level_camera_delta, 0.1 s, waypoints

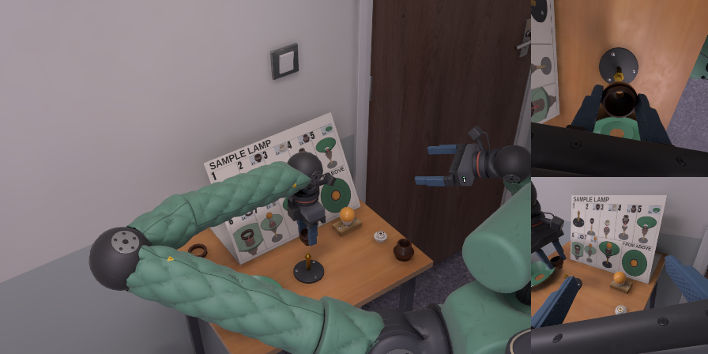R 342 946 1237, -85 29 44, 44 -9 89, 110. L 31 1080 1147, 1 100 0, 46 -1 -89, 41. Camera 1220, -4 61 79, 100 7 0

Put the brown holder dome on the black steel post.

R500500500500500500500 L500530500500501500490
